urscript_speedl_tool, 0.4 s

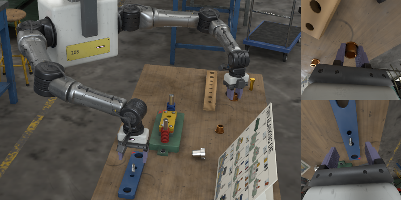R -33 917 1251, 0 100 0, -99 0 17, 72. L 396 935 1743, 1 100 0, 93 -1 36, 30. Base. Camera 1003, 1 49 87, 100 -3 0

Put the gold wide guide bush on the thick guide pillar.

speedl(in_tool([0.000, 0.000, 0.000, 0.00, 0.00, 0.00]), a=5) # right
rq_move(60) # right
speedl(in_tool([-0.004, -0.204, -0.094, 0.00, 0.00, 0.00]), a=5) # left
rq_move(254) # left
set_base([0.000, 0.000, 0.000])
